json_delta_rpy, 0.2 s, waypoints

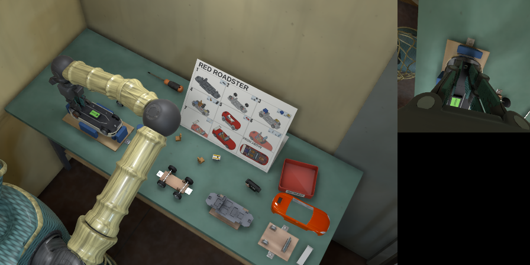R 627 193 859, 0 1 -100, 100 -9 0, 18. Camera -39 -687 2355, 45 22 -87, 47 -88 1

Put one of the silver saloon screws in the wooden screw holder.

{"arm": {"position": {"x": 0.2, "y": -0.1, "z": -0.8}}}
